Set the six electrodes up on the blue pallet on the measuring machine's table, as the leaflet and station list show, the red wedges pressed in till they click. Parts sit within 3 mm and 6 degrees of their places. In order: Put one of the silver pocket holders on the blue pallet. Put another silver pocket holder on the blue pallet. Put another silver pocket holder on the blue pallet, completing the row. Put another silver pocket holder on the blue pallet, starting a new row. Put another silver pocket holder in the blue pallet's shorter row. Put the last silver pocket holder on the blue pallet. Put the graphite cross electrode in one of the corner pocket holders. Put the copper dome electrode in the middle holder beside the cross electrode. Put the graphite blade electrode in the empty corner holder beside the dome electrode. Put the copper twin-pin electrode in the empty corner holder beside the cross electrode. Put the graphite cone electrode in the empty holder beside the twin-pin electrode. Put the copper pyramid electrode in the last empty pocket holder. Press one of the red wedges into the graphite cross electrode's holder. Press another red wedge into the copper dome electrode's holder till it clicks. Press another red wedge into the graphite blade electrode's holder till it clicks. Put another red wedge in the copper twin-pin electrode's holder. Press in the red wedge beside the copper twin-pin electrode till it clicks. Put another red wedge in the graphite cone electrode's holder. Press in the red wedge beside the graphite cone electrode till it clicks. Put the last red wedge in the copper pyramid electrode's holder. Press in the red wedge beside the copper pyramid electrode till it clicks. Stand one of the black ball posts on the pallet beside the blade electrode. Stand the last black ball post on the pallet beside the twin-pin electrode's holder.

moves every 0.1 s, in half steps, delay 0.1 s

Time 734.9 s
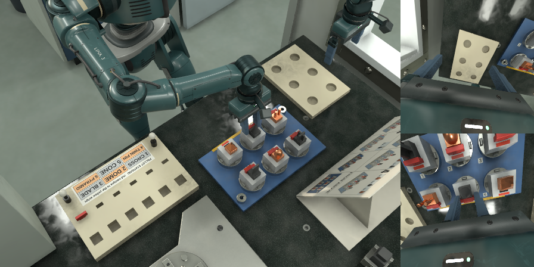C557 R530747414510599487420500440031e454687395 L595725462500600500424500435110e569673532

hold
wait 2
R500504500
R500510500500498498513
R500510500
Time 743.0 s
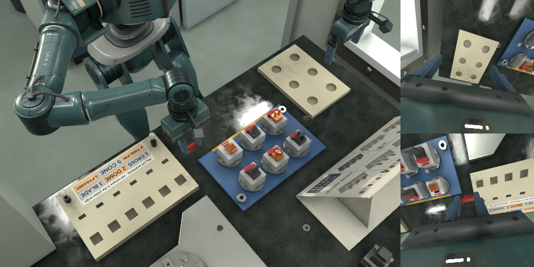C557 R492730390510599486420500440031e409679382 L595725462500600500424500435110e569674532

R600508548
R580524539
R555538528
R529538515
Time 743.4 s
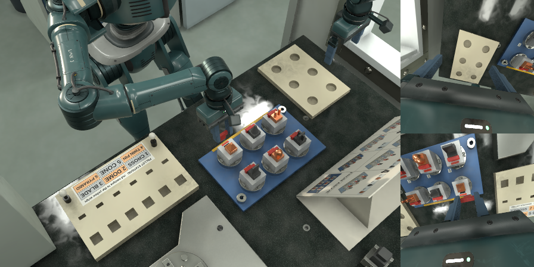C557 R511733399510599486420499440031e432679385 L595725462500600500424500435110e569674532

R510530506
R500518500
hold
hold
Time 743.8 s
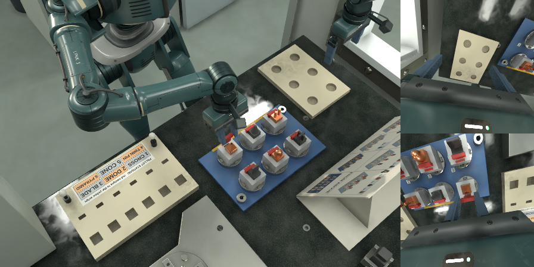C557 R513738401510599486420500440031e436682386 L595725462500600500424500436110e569674532

hold
R500512502
R500526504
R500536504
R500536502
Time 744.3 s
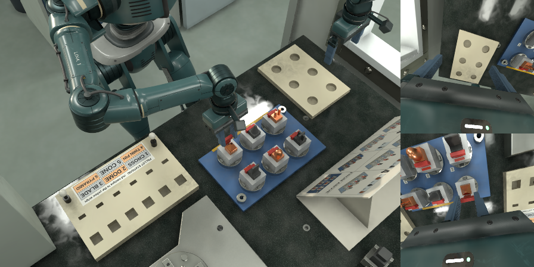C557 R513742401510599486420500440031e436683386 L595725462500600500424500435110e569674532

R500532502
R498526500500500500513
R498514500
hold
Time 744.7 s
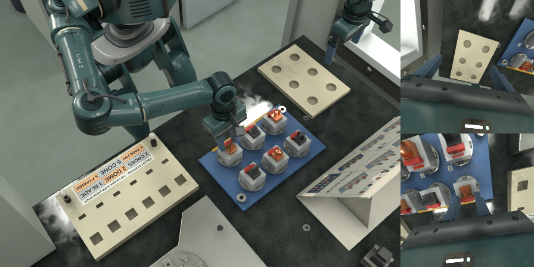C557 R513748401510599486420500440039e436687386 L595725462500600500424500435110e569674532

hold
hold
R498492504
R494486508
R494482510
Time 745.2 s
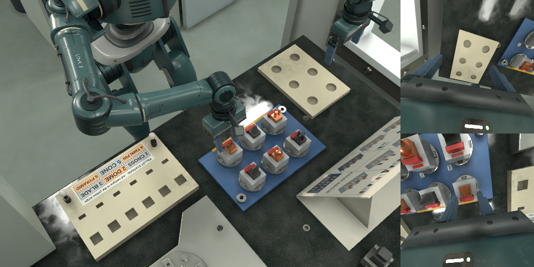C557 R513747402510599486420500440044e436687386 L595725462500600500424500435110e569674532

R494486508
hold
hold
R500500500
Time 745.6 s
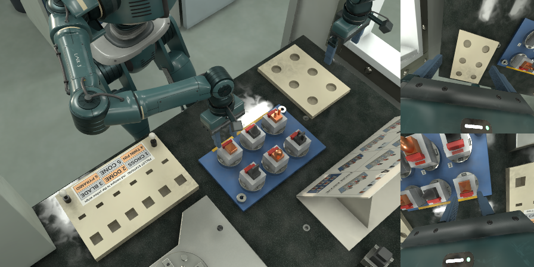C557 R512745403510599486420500440044e435685386 L595725462500600500424500435110e569674532

R500500500500500500470
hold
hold
hold
hold
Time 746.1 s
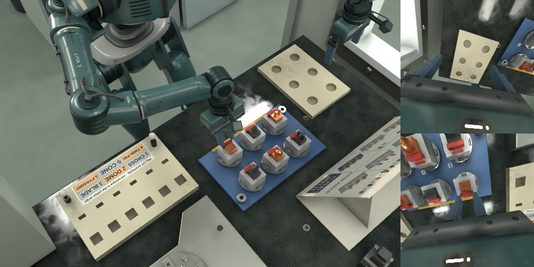C557 R512745403510599486420500440021e435685386 L595725462500600500424500435110e569674532

hold
R500506500
R500516500
R500524500
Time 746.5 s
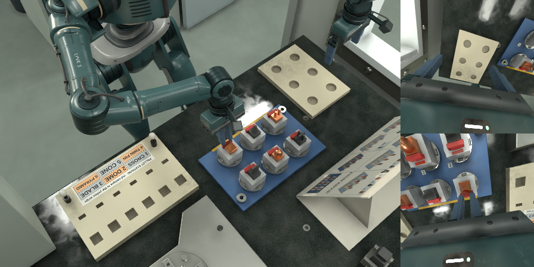C557 R512745403510599486420500440014e435685386 L595725462500600500424500435110e569674532

R500530500
R500534500
R500534500
R500528500
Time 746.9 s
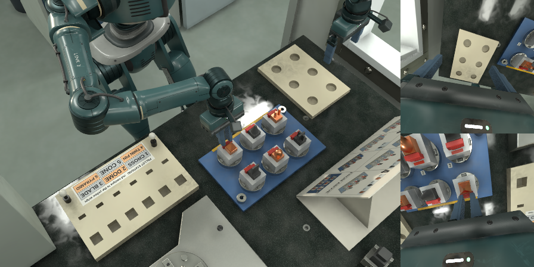C557 R512746403512598485420500440014e435686386 L595724462501600500424500436110e569674532

R500516500
R500506500
R500496500
R500492500500500500530
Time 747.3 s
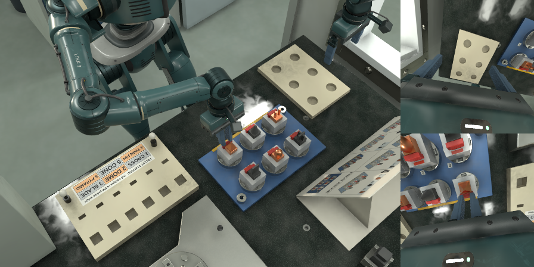C557 R512746403511598486420500440014e435686386 L595725462500600500424500435110e569674532

hold
hold
hold
hold
